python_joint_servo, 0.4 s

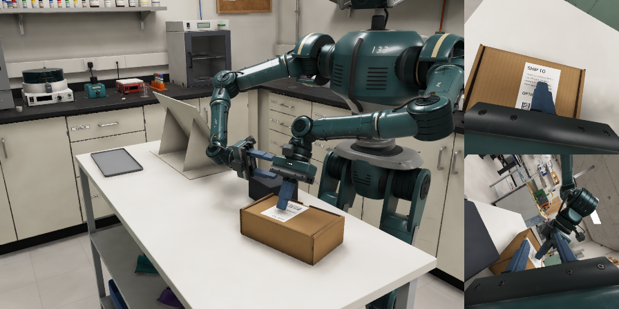R joints 70 48 -111 85 12 60 -30, 421 -86 148, -10 99 0, 22 3 97, 50. L joints 76 18 -100 98 -136 79 -88, 502 24 92, 50 4 -87, 6 -100 -1, 0. Torso joints 486. Base. Camera 1242 634 555, -65 -69 -32, -73 69 -3
right.servo_j([1.222, 0.834, -1.931, 1.487, 0.201, 1.043, -0.515])
right.gripper.move(0.050)
left.servo_j([1.334, 0.308, -1.737, 1.706, -2.366, 1.372, -1.530])
left.gripper.move(0.000)
torso.move(0.486)
base.move(0.000, 0.000, 0.000)

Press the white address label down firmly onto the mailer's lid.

right.servo_j([1.338, 0.987, -1.960, 1.704, 0.182, 0.993, -0.452])
right.gripper.move(0.060)
left.servo_j([1.316, 0.303, -1.749, 1.688, -2.383, 1.355, -1.526])
